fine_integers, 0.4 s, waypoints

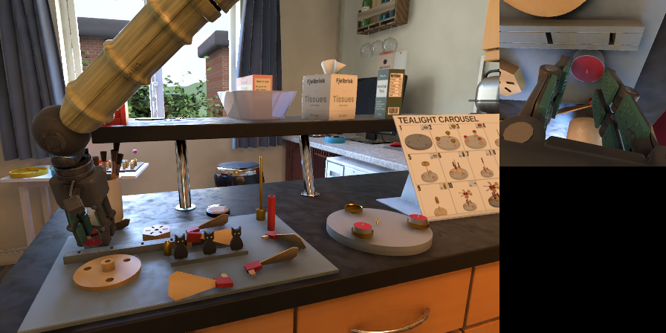R 963 -281 43, 18 -29 -94, 87 50 1, 37. Base. Camera 390 101 311, 47 -86 -21, -88 -48 0
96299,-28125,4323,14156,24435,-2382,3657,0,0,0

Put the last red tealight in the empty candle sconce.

92909,-30624,9145,14145,24410,-2364,7,7,5,5
